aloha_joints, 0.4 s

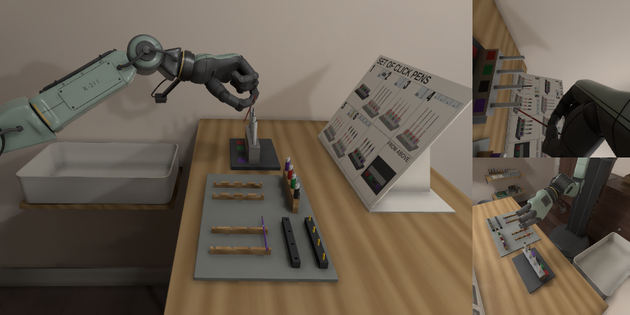R joints -20 14 102 -26 -45 -28, 751 145 1004, 69 -46 -56, 69 65 32, 0, tips 22 47 128, 25 62 130, 8 54 76, -13 51 68. Torso joints 662. Camera 544 -578 1225, 20 88 -43, 98 -21 3
[-0.351, 0.251, 1.778, -0.454, -0.788, -0.491, 0.00, 0.022, 0.047, 0.128, 0.025, 0.062, 0.130, 0.008, 0.054, 0.076, -0.013, 0.051, 0.068, 0.662]

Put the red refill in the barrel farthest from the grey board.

[-0.449, 0.320, 1.685, -0.511, -0.684, -0.694, 0.00, 0.023, 0.052, 0.125, 0.025, 0.058, 0.128, 0.008, 0.054, 0.075, -0.013, 0.051, 0.068, 0.662]
